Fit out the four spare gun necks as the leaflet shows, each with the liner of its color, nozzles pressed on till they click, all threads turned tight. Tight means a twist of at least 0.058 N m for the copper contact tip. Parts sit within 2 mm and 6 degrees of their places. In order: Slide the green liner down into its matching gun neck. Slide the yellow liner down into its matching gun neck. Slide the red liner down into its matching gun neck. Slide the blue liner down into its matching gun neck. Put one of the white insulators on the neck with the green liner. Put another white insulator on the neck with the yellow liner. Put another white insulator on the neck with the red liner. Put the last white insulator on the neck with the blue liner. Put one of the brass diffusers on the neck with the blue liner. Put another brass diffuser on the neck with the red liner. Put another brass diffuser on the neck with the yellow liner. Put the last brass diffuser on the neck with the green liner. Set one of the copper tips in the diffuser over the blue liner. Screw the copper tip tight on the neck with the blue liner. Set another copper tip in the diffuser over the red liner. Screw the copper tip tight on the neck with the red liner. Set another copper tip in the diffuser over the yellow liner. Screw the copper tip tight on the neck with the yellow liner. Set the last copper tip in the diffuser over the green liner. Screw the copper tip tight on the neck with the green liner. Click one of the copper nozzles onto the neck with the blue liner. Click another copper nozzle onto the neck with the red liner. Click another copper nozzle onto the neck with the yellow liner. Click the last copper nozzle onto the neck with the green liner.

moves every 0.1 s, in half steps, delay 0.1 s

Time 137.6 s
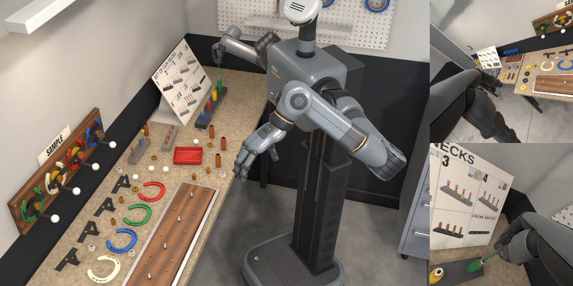C539 R499816804498600501447498585000t517549621i524556625m506546621r486542556e578784724 L525726499500600501589500545096t517513622i529394623m506393625r482393621e617734510

R502568504
R502566504
R500568506
R500568506
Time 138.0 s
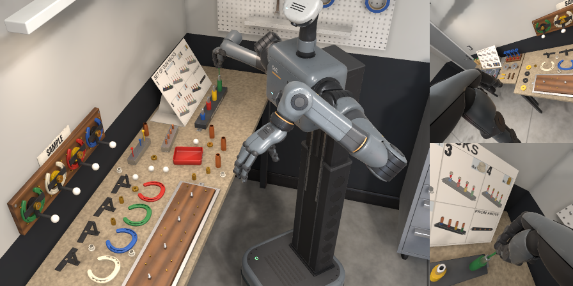C539 R499823803498600501447498585000t517549621i524555625m506545621r486542556e578786722 L525726498500600501589500545096t517513622i529394623m506393625r482393621e617734510

R500568506
R500568506
R500564506
R500560506
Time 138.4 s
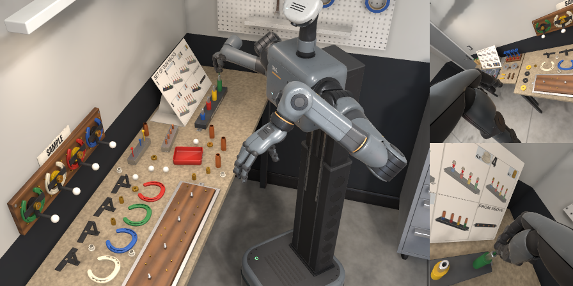C539 R499830803498600501447498585000t517549621i524555625m506545621r486542556e577787720 L525726498500600501589500545096t517513622i529394623m506393625r482393621e617734510

R500552506
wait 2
R499538507
hold
R499534507
R499516507
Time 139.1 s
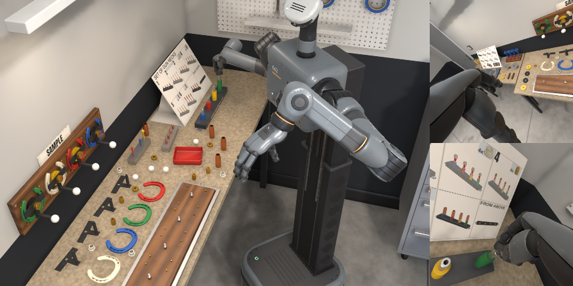C539 R499832803498600501447498585000t517549621i524555625m506545621r486542556e576788720 L526726498500600501589500545096t517513622i529394623m506393625r482393621e617734510

R499492504t507534477i498478489m500486491
R491466498497496497500t504523486i499485493m500493495r500499502
R484444485500490500500t501500498i500499498m500508501r500499505
R471442460500488500500t500482502i501508500m500517503r500500507
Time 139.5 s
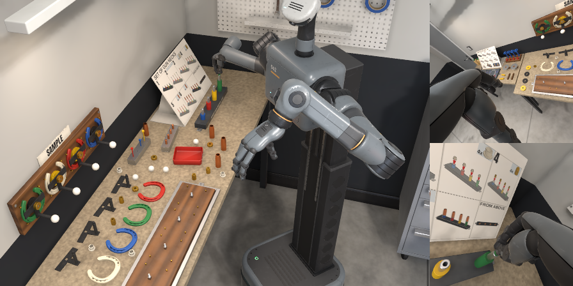C539 R498830803500600499446501584000t517549621i524555625m506545621r487542557e577787721 L524725500500600500589500545096t517513622i529394623m506393625r482393621e617734510

R455448440500488500500t499480502i501509500m500518503r500500507
R441460428500488500500t499483503m500514503r500499505e492502503
R433472425500488500500r500499503e486506501
R430480423500488500500r500499502e476510500
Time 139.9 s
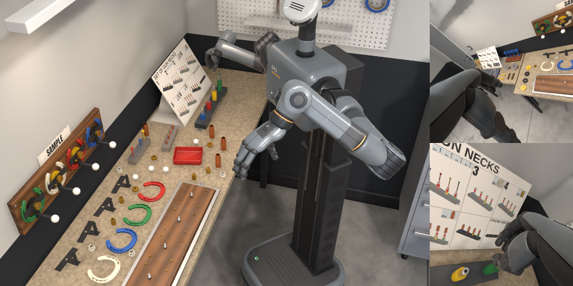C539 R489818792499600500439500579017t517531623i525564624m506563624r487541565e577786722 L525726499500600501589500545096t517513622i529394623m506393625r482393621e617734510

R431484421500488500500e470512500
R432484420499488499500e466512502
R431482418500488500500e461510505
R431482418500488500500
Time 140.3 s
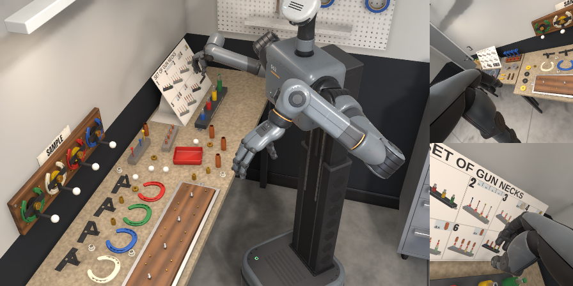C539 R474814775500600500432500573020t517528624i525565624m506565624r487540567e571789722 L525726500500600500589500545096t517513622i529394623m506393625r482393621e617734510

R431484418500488500500
R431484421499488501500
R431484421497488500500
R431484418499488499500
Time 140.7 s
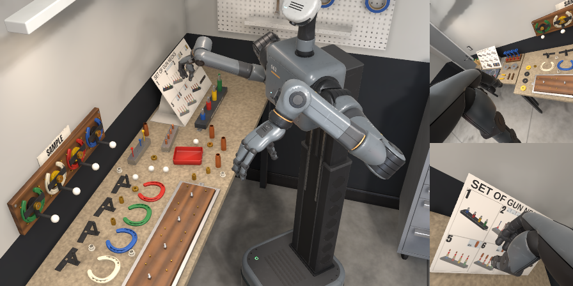C539 R459810757500600500425500566020t517528624i525565624m506565624r487540567e561791722 L525726500500600500589500545096t517513622i529394623m506393625r482393621e617734510

R431486418500488500500
R431490418500488500500
R431492418500488500500e436500496
R430496420499488501500e436498493
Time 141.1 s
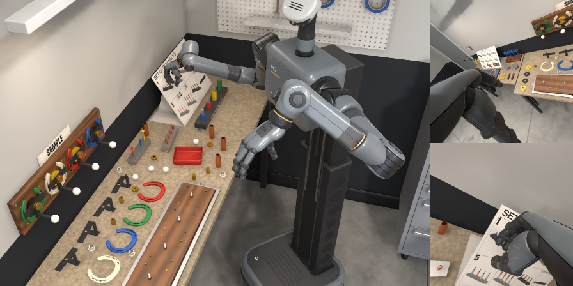C539 R443807739501600500420501559020t517528624i525565624m506565624r487540567e547793722 L525726500500600500589500545096t517513622i529394623m506393625r482393621e617734510

R430500420499488501500e434500486
R432506420500488500500e435500482
R435512422500488500500
R441518431499488501500
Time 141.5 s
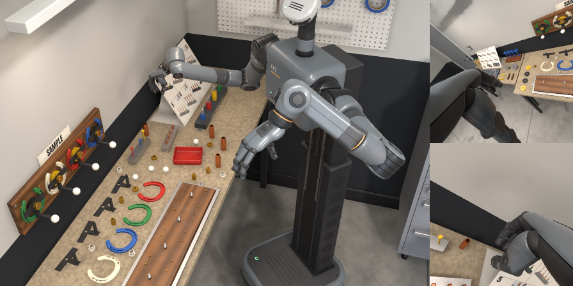C539 R428806721501600500415500552020t517528624i525565624m506565624r487540567e532792719 L525726500500600500589500545096t517513622i529394623m506393625r482393621e617734510

R449522440499488501500
R458530451500488500500
R465536458500488500500
R470542465499488501500
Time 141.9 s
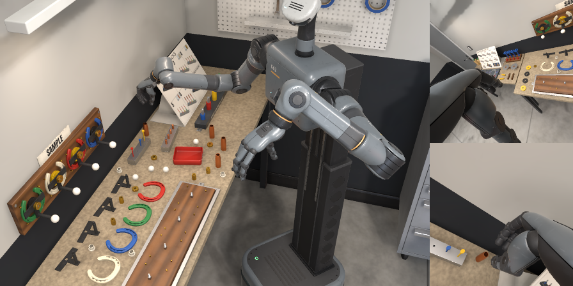C539 R416811707501600500410501544020t517528624i525565624m506565624r487540567e523792714 L525726500500600500589500545096t517513622i529394623m506393625r482393621e617734510

R476550470499488501500
R482556478499488501500
R489560488500488503500
R497554494501490501500
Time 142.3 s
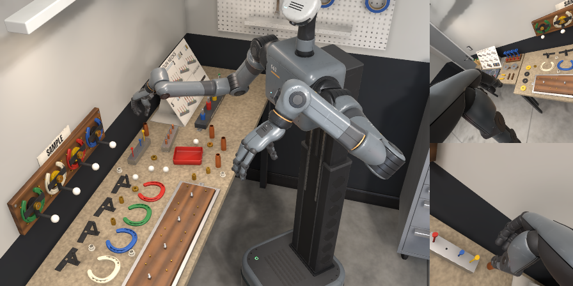C539 R411822701501600500407501536020t517528624i525565624m506565624r487540567e520793711 L525726500500600500589500545096t517513622i529394623m506393625r482393621e617734510

R500542497500494500500
R500522500
hold
R500500500
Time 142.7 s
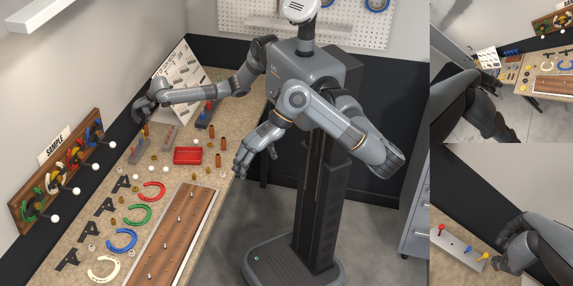C539 R410831700500600500405500531020t517528624i525565624m506565624r487540567e522794710 L525726500500600500589500545096t517513622i529394623m506393625r482393621e617734510

hold
R500502500
R496514496
R494528492
R495538493
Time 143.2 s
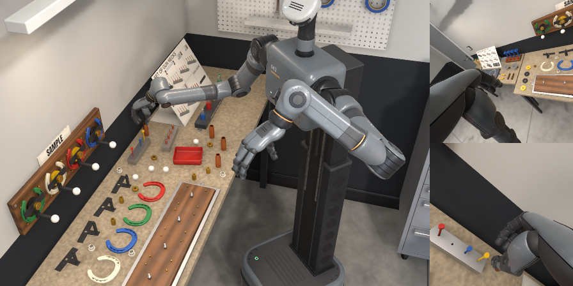C539 R410833699500600500405500531020t517528624i525565624m506565624r487540567e522794710 L525726500500600500589500545096t517513622i529394623m506393625r482393621e617734510

R498544496
R500540497
R500530500t500504500i500498500m500498500
R500516500t500506500i500496500m500495500
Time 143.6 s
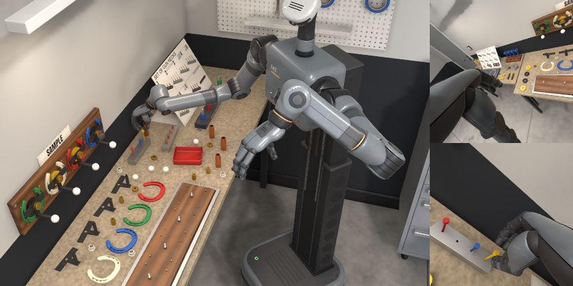C539 R409841698500600500405500531020t517528624i525565624m506565624r487540567e522795708 L525726500500600500589500545096t517513622i529394623m506393625r482393621e617734510

R500508500
Rt500505500i500496500m500495500
Rt500505500i500496500m500495500
Rt500505500i500496500m500495500
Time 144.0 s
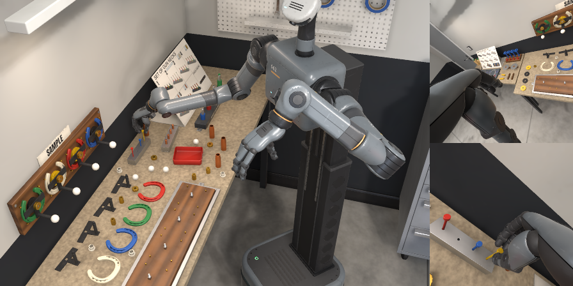C539 R409844698500600500405500531010t517534624i525561624m506560624r487540567e522796707 L525726500500600500589500545096t517513622i529394623m506393625r482393621e617734510

Rt499500500i500496500m500499500
Rt500500499
Rt500507498i500499500m500497499r500500499
Rt501513497i500498499m500495498r500500497
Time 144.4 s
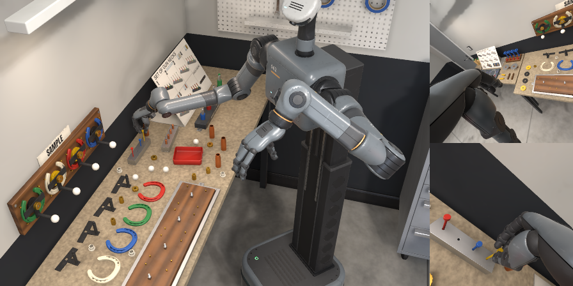C539 R409844698500600500405500531006t517535624i524557625m506558625r487540567e522796707 L525726500500600500589500545096t517513622i529394623m506393625r482393621e617734510

Rt501512497m500495498
Ri500495498m500494497r500500497
Rt501509497r500500497
R500496500r500500497
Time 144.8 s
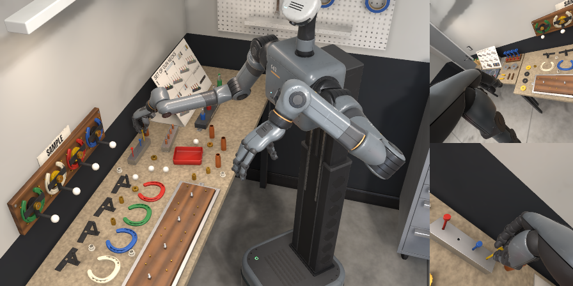C539 R409844698500600500405500531003t517539624i525558625m506557625r487540564e522796707 L525726500500600500589500545096t517513622i529394623m506393625r482393621e617734510

R500480500r500500497e499494513
R501460501e498492514
R503444503r500501497e498494511
R506436505500504500500e498494511
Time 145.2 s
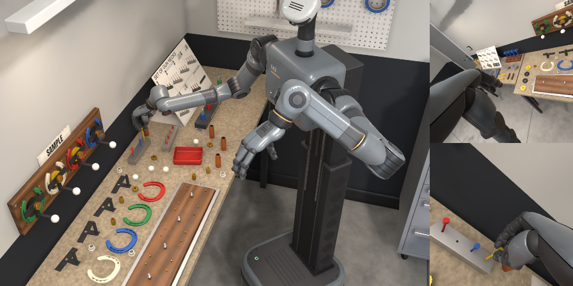C539 R409839698500600500405500531003t517538624i524558624m506557625r487540560e521795709 L525726500500600500589500545096t517513622i529394623m506393625r482393621e617734510

R513436512500506500500
R519440520500508500500r500501498
R528446531500508500500
R539450541500506500500t501511496i500495498m500493497r500501499
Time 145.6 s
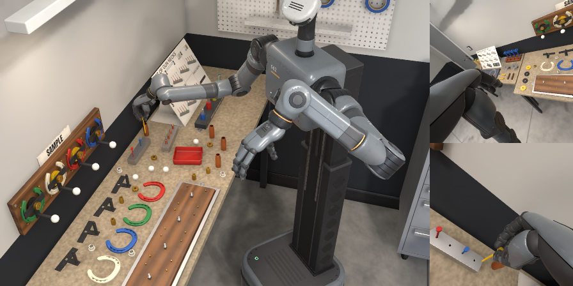C539 R412826701500600500406500535003t517538624i524558624m506557625r487542557e523794712 L525726500500600500589500545096t517513622i529394623m506393625r482393621e617734510

R552454553500506500500t502512496i500494498
R561458561500508500500t502513496
R567464569499508499500
R572470573499506499500m500493497
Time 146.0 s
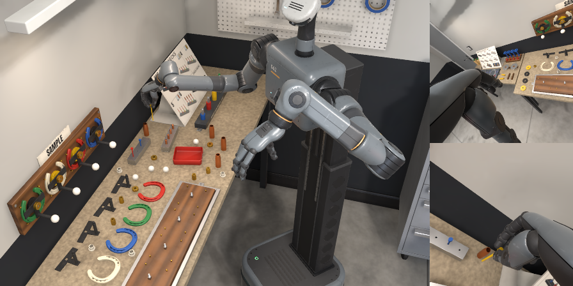C539 R422816712499600500408499540002t517539624i524558624m506557625r486542556e532793718 L525726500500600500589500545096t517513622i529394623m506393625r482393621e617734510

R573476574500506500500i499493498
R573480574500508500500e572488525
R573484574500508500500
R574488576501506499500t500508497i500495498m500494498
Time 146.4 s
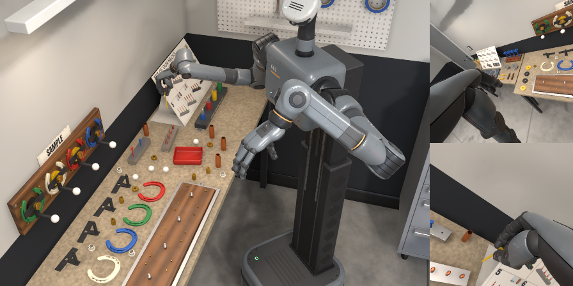C539 R438810728499600499411499545002t517539624i524558625m506557625r486542556e547792723 L525726500500600500589500545096t517513622i529394623m506393625r482393621e617734510

R574490576501508499500
R574492576500508500500
R574494576500506500500t501511496
R574494576500506500500t501510497i500496499m500495498
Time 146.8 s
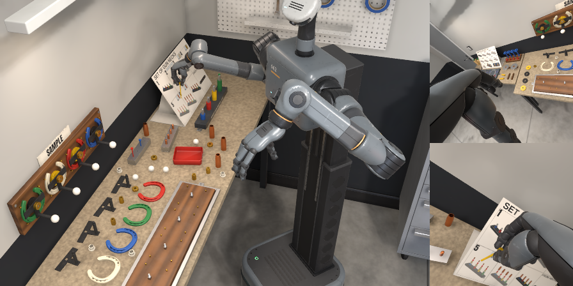C539 R455808745498600500413499550003t517538624i524557624m506556625r486542556e563789725 L525726500500600500589500545096t517513622i529394623m506393625r482393621e617734510

R574492576500508500500t501511496m500494497
R573492574500508500500t501512496i500495498
R573492574501508499500t501513496i500494498m500493497
R574494576501508499500
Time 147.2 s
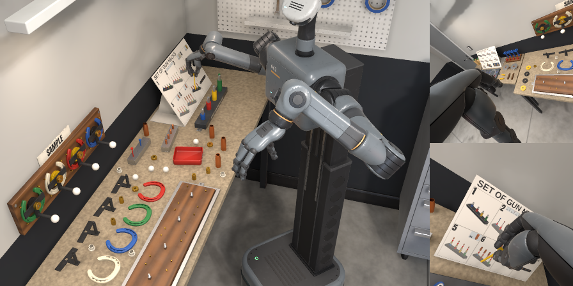C539 R471806761498600499416499554002t517539623i524558625m506556625r486542556e576786723 L525726500500600500589500545096t517513622i529394623m506393625r482393621e617734510

R570496572500506500500
R564498566500506500500m500493496
R554508554500508500500
R539518541500508500500
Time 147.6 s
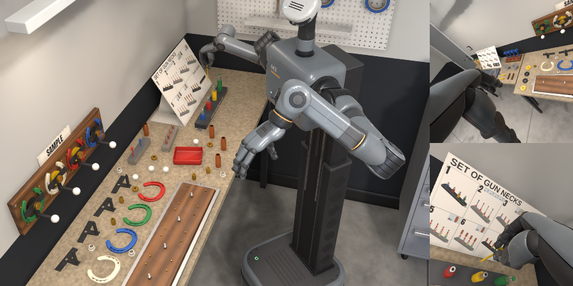C539 R487805777498600500419499558002t517539624i524558625m506557625r486542556e584781722 L525726500500600500589500545096t517513622i529394623m506393625r482393621e617734510

R521526522
R506528505
R500520500
hold
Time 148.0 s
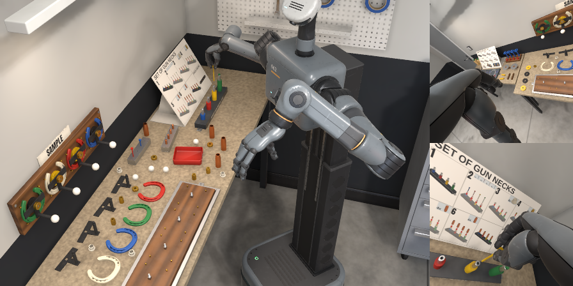C539 R493811782498600499421499561002t517539624i524558625m506556625r486542556e587782720 L525726500500600500589500545096t517513622i529394623m506393625r482393621e617734510

hold
hold
R499508499
R499518499501502501500
R500520497
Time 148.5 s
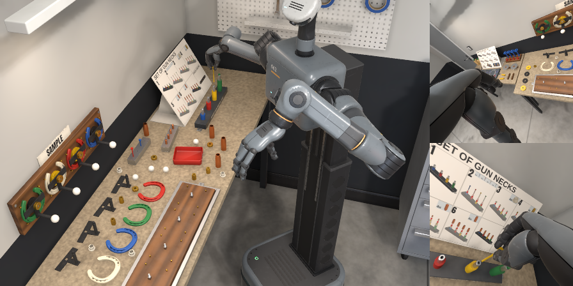C539 R492812782498600500421499561002t517539624i524558625m506556625r486542556e586782720 L525726500500600500589500545096t517513622i529394623m506393625r482393621e617734510

R501514499504500501500
R500508500
hold
hold
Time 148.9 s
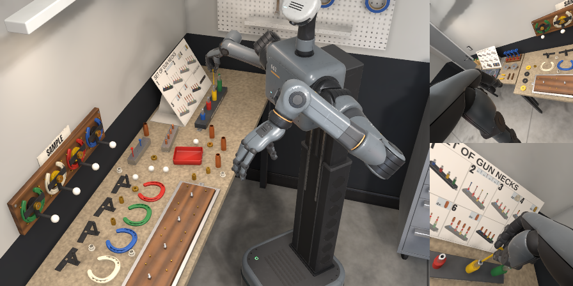C539 R492815782497600502421497562002t517539624i524558625m506556625r486542556e587784717 L525726500500600500589500545096t517513622i529394623m506393625r482393621e617734510

hold
R501502501
R503506503499502501500
R501508501
R500508500500500500500
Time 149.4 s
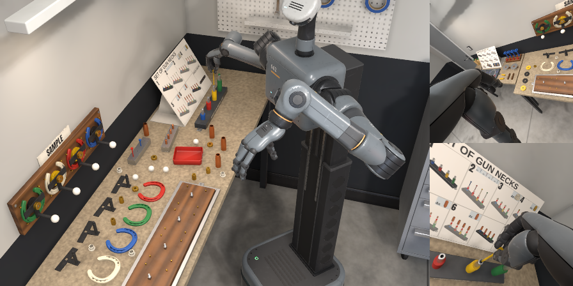C539 R493816782496600501422496562002t517539624i524558625m506556625r486542556e587784717 L525726500500600500589500545096t517513622i529394623m506393625r482393621e617734510

R500508500
R500508500
R500508500
R500508500
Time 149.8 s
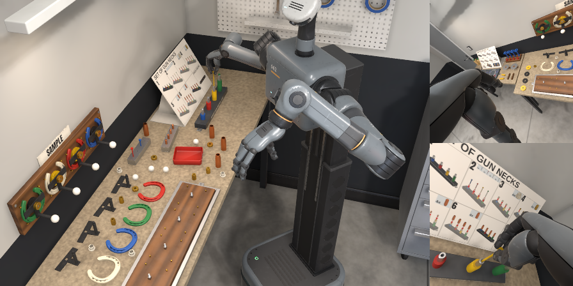C539 R493818782497600501422496562002t517539624i524558625m506556625r486542556e586784716 L525726500500600500589500545096t517513622i529394623m506393625r482393621e617734510

hold
R500506500499500499500
hold
hold
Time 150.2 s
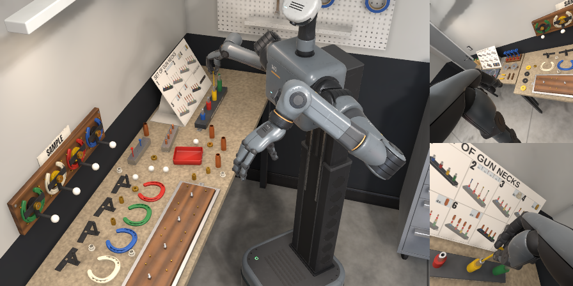C539 R493818782497600501422497562002t517539624i524558624m506556624r486542556e586784716 L525726499500600501589500545096t517513622i529394623m506393625r482393621e617734510

R500502500t500506498i500497499m500497499
R500498500t500501500i500501500m500500501
Rt500499500m500501500
Rt500499500i500501500m500501499
R496498502497500497500t500498500i500502500m500502499
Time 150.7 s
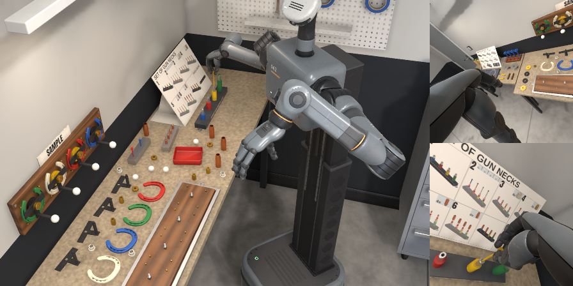C539 R493818782497600501422497562005t517537624i525559625m506558625r486542556e586784717 L525726500500600500589500545096t517513622i529394623m506393625r482393621e617734510

R492494503497500494500t500497500i500503500m500503500
R493488502498500496500t500492499i501506500m500507500r500499504
R497486500499500499500t500494499i500504500m500505500r500498506
R500484500t500496500i500501500m500502500r500498507
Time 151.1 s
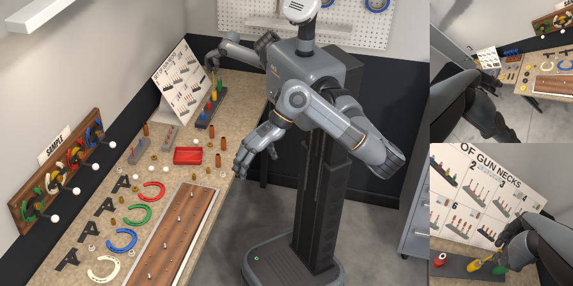C539 R492817783500600500422500562013t517533624i525563625m506562624r487542557e585783719 L525726500500600500589500545096t517513622i529394623m506393625r482393621e617734510

R501484501t500504500i500497500m500497500r500499507
R501488501i500495500m500495500
R500492500t500505500i500495500m500495500
Rt500504500i500495500m500495500
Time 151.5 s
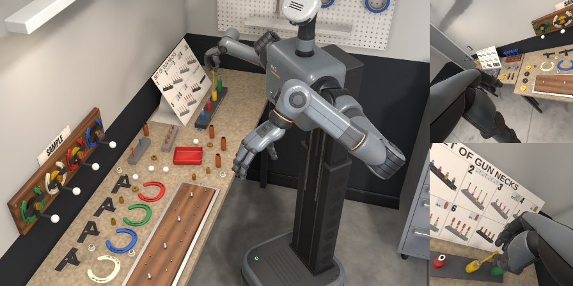C539 R492814783500600499422500562012t517533623i525562625m506561624r487540566e585783720 L525726500500600500589500545096t517513622i529394623m506393625r482393621e617734510

Rt500504500i499495500m500495500
R500502500t500504500i499494500m500495500
R500504500t500504500i499494500m500495500
R500506500t500504500m500496500
